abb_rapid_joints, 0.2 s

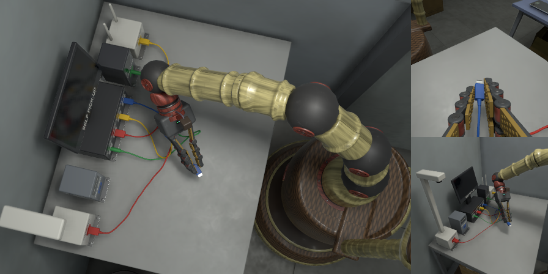R joints 2 17 20 87 31 96 21, 487 126 95, -54 54 -65, 58 79 18, 16. Torso joints 23. Camera 393 317 1491, 6 -19 -98, -94 -33 0
MoveAbsJ [2.4,17.2,19.6,86.7,31.4,95.8,20.7], vmax, fine, tool0;
g_MoveTo 15.5;
Set_torso [23.3];

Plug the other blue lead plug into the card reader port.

MoveAbsJ [3.8,15.0,20.3,89.1,36.2,91.4,25.8], vmax, fine, tool0;
g_MoveTo 0.0;
